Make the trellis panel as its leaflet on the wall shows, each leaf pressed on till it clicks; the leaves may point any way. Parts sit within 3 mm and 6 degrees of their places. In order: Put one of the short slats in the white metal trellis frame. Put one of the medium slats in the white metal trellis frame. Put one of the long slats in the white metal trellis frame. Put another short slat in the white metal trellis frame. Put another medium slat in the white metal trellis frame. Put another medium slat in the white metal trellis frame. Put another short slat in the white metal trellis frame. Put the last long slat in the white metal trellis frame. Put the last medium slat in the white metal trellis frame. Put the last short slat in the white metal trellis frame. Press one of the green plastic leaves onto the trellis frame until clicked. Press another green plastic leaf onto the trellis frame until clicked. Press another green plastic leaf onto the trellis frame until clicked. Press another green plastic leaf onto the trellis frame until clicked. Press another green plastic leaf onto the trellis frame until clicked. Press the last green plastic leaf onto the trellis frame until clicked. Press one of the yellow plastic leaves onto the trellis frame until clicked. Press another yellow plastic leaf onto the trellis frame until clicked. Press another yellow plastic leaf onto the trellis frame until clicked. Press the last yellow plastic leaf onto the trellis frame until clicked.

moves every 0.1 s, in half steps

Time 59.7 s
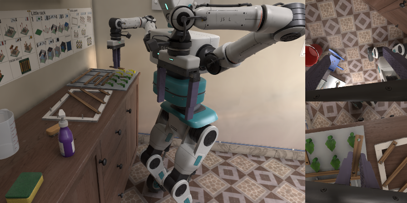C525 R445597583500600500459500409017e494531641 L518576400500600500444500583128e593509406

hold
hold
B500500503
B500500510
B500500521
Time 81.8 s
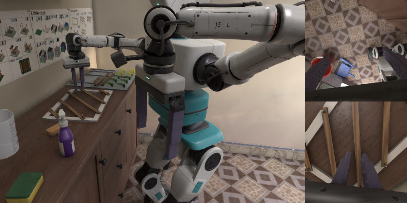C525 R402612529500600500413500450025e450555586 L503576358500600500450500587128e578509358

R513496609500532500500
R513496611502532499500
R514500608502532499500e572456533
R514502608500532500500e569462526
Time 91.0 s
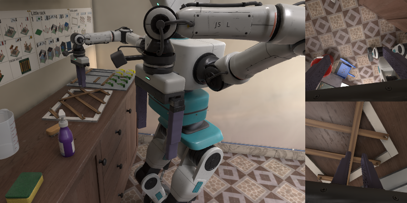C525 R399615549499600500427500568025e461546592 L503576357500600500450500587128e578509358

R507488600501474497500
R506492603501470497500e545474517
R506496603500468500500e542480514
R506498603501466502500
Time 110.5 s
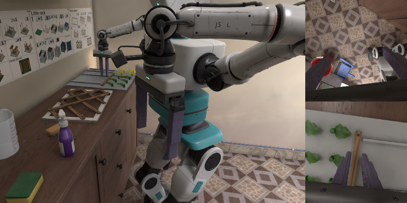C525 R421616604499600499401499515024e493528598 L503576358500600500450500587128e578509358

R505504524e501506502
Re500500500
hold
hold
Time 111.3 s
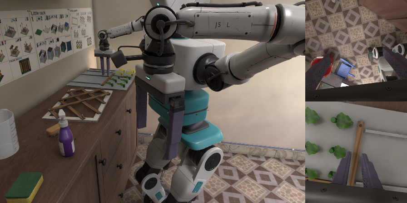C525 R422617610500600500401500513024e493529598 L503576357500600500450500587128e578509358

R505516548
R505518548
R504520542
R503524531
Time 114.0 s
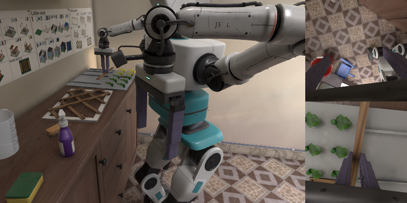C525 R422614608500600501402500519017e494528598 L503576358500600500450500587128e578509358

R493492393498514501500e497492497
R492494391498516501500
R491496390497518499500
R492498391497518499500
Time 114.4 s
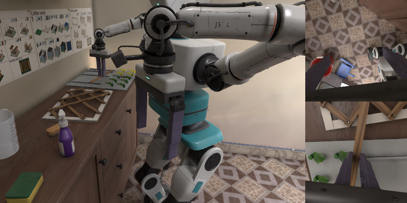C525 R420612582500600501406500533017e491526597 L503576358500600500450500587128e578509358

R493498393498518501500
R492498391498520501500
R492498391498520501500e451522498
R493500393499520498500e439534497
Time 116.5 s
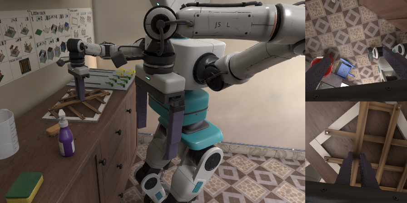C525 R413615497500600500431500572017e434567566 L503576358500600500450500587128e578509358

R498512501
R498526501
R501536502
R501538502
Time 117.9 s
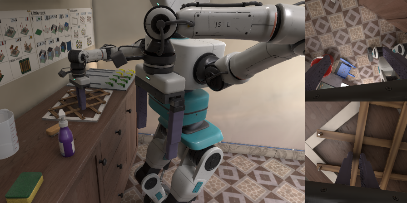C525 R413627497500600500431500572017e436570567 L503576358500600500450500587128e578509358

hold
hold
hold
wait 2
R500480500
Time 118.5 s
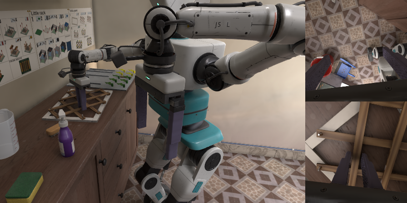C525 R413627497500600500431500572025e436571567 L503576358500600500450500587128e578509358

R500460504
R505444526500504500500
R513440553500508500500
R520456581500510500500
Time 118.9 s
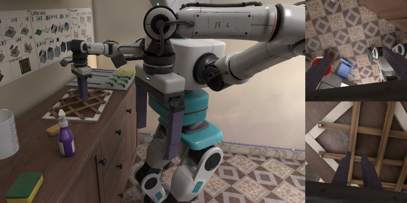C525 R415615505499600500434500575025e438565572 L503576357500600500450500587128e578509358

R524478599500514500500
R527490606501518497500
R528492608501518497500
R527494606500520500500
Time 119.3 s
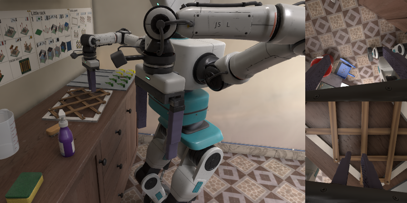C525 R420613528500600500444500583025e457549590 L503576358500600500450500587128e578509358

R525494607500522500500e612416548
R526496609500522500500
R526496609499522498500
R528496608501524497500
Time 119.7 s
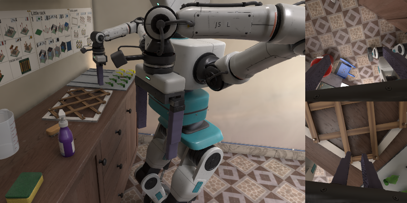C525 R427612551500600499459501591025e482532598 L503576358500600500450500587128e578508358

R525498607502524499500
R526500609503524501500e585472498
R526500609502524499500e573484497
R526500609500524500500e564492495
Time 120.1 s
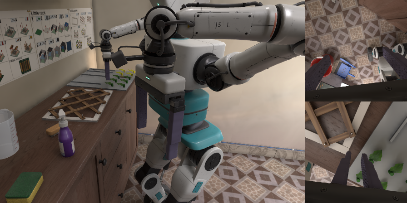C525 R432612575500600500476500597025e500526597 L503576358500600500450500587128e578509358

R525502607500524500500
R527504606502524499500
R526504609502522499500
R526506609502522499500
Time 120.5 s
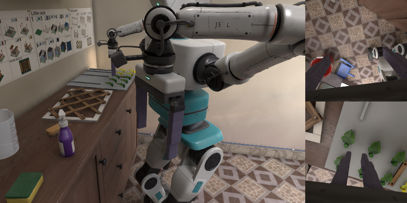C525 R438613599500600499493501600025e510525596 L503576357500600500450500587128e578509358

R525510607502522499500
R527510606502520499500e512516503
R527510606503518501500
R525512603503516501500
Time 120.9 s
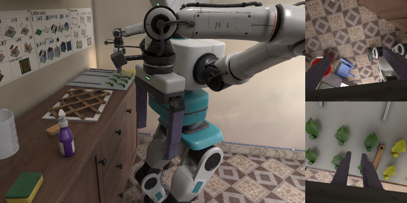C525 R444615619500600499507501600025e513528596 L503576358500600500450500587128e578509358

R522512596502514499500
R517510576502510499500
R511506552502506499500
R504502529
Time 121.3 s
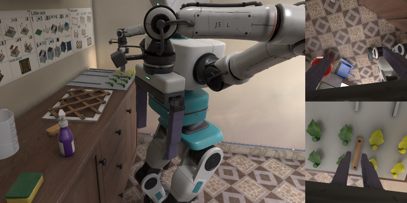C525 R448617636500600499515501599025e510531598 L503576358500600500450500587128e578509358

hold
hold
R500500500
hold
hold
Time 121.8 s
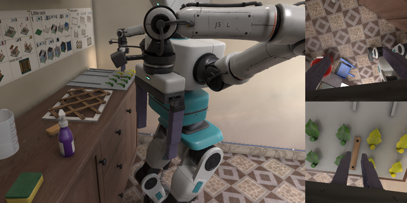C525 R448617637500600500515500599025e510531598 L503576358500600500450500587128e578509358

R502512499500502500500
R501526497
R499534498500502500500
R502538499500502500500
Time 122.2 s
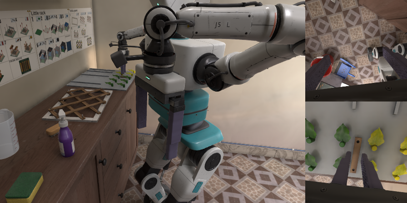C525 R448623637500600500516500599025e509533599 L503576358500600500450500587128e578509358

R500534500e500518504
R500530500
R500524500
R500518500
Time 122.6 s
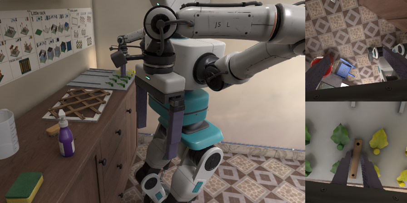C525 R449628637500600500517500599025e509536599 L503576358500600500450500587128e578509358

hold
hold
R500500500500500500475
hold
hold
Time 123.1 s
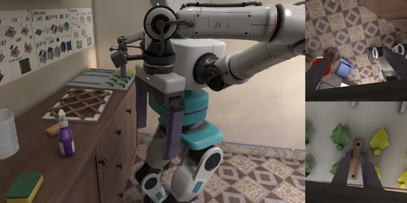C525 R449630637500600500517500599025e508536600 L503576358500600500450500587128e578509358

hold
hold
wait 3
R500482500
R498464496
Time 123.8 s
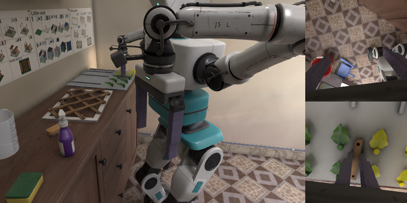C525 R449628637500600500517500599017e509536599 L503576358500600500450500587128e578509358

R499442483
R496430462500496500500
R491444433500492500500e526468486
R487468409500488500500e525478488
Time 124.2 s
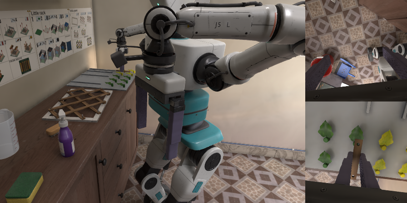C525 R447615628500600501514499599017e513529597 L503576357500600500450500587128e578509358

R486486398498486501500
R486492394497484499500
R486496394497484499500
R485496395497482499500
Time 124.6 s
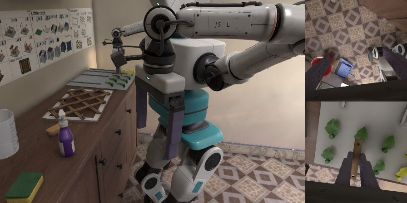C525 R444613603500600501501499600017e515524595 L503576357500600500450500587128e578508358

R485496395498482501500e491496500
R486498394498482501500
R486498394498480501500
R485498395497478499500
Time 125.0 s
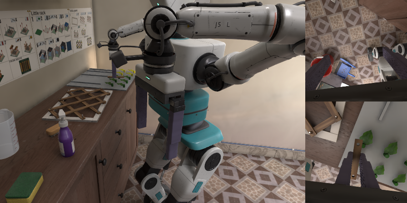C525 R440612580500600501486499599017e512522595 L503576358500600500450500587128e578509358

R485498395497478499500
R485500395497480499500e445512510
R486500394500480500500e434518510
R486500394498478501500e424522506
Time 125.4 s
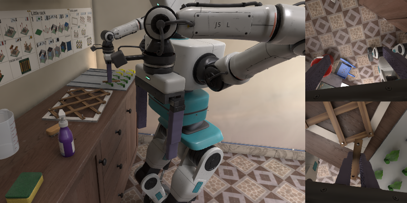C525 R437612557500600501470499596017e499524597 L503576358500600500450500587128e578509358

R486500397498478501500e414530504
R485502395497478499500
R486504394499480498500
R485504395498480501500
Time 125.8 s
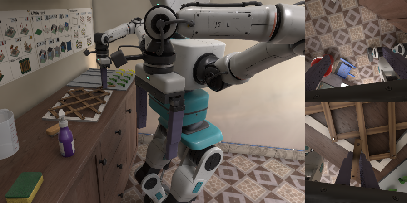C525 R434612534501600501456500590017e477533597 L503576358500600500450500587128e578509358

R485504395498480501500
R486504394498480501500
R485506395500482500500
R485506395500482500500
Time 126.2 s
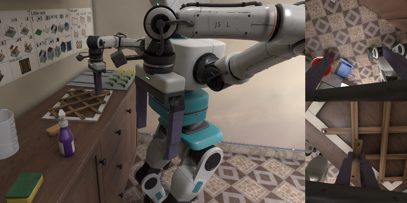C525 R430613512500600500443500582017e451556586 L503576358500600500450500587128e578509358

R486504392500482500500e406586396
R488504393498484501500e423546395
R488506398498486501500e437512406
R487506405498488501500e449492418
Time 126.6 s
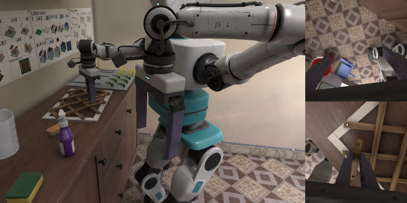C525 R427614489500600501434500575017e433568563 L503576358500600500450500587128e578509358

R490504425498490501500e464484435
R495502450498494501500e478484457
R497502475498496501500e490490478
R498500490e497494493
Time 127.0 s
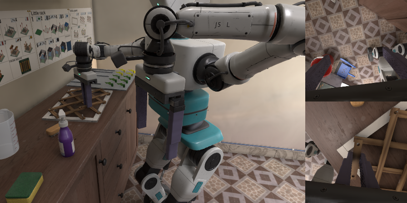C525 R426615480500600500431500572017e427565553 L503576357500600500450500587128e578509358

hold
hold
hold
R501514502
R501526502
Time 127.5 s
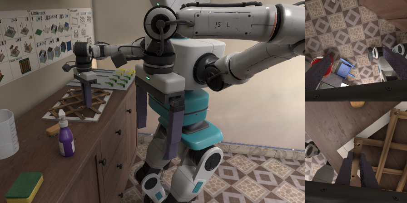C525 R425616480500600500431500572017e427565553 L503576358500600500450500587128e578509358

R500536500
R500538500
R500536500
R500530500
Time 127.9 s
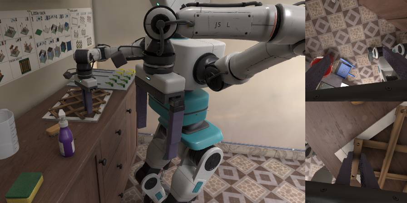C525 R425624480500600500431500572017e428568554 L503576358500600500450500587128e578509358

R500524500
R500518500
hold
hold
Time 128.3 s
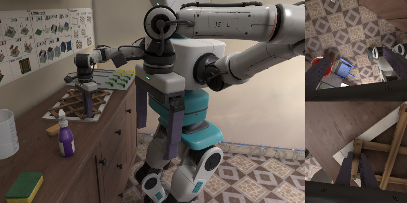C525 R425627480500600500431500572017e428569554 L503576358500600500450500587128e578509358

R500502500500500500510
R500502500500500500506
hold
hold
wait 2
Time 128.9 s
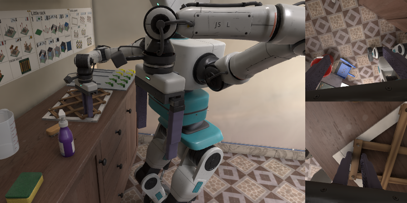C525 R425628480500600500431500572023e428570554 L503576358500600500450500587128e578509358

R500482500
R500460504
R503442525500504500500
R505436550500510500500
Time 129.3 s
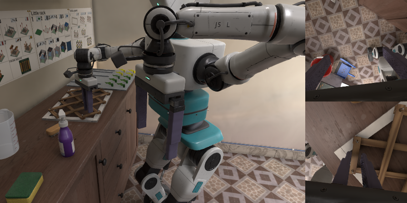C525 R426622481500600500431500572023e428566556 L503576357500600500450500587128e578509358

R509452582500516500500
R510476603502520499500
R512490611502524499500
R513492609500526500500
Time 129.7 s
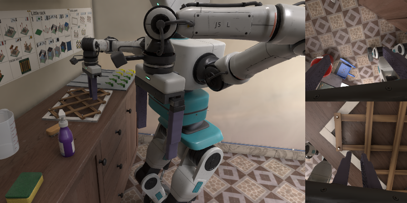C525 R428613502499600500443500582023e440559575 L503576358500600500450500587128e578509358

R513494611501528497500
R512496611501530497500
R512498611502530499500
R512498611502530499500e623444558
